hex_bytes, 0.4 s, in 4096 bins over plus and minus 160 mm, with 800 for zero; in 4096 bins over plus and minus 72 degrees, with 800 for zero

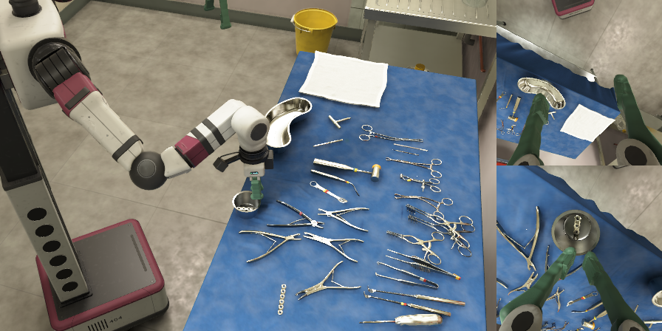R 27 929 846, 8 100 -2, 1 2 100, 13. L -83 690 1288, 0 100 0, -44 0 90, 100. Camera 997, 0 71 71, 100 -1 0

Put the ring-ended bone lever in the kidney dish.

3A9A9083482F62F8DCD707FF8078008008007FF000
